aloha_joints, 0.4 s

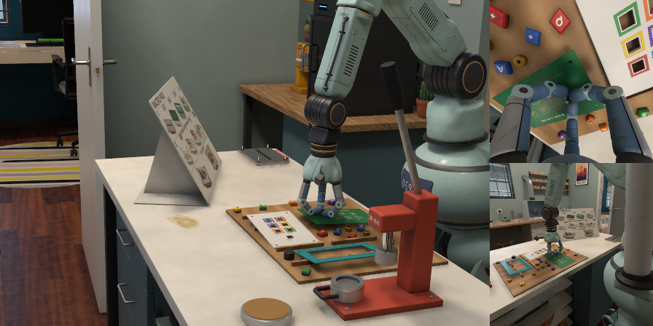R joints -15 34 119 -6 20 80, 391 113 24, 0 -1 -100, 52 -85 0, 6, tips 0 -14 133, 5 3 130, -11 8 133. Torso joints 285. Base. Camera 1094 1587 590, -32 -91 -26, -95 32 2
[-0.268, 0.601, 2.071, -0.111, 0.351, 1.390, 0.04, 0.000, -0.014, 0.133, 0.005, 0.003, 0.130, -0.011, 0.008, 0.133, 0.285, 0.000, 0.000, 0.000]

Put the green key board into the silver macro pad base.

[-0.194, 0.484, 2.125, -0.073, 0.411, 1.277, 0.00, 0.000, 0.001, 0.122, -0.004, -0.002, 0.123, 0.006, -0.008, 0.116, 0.285, 0.000, 0.000, 0.000]
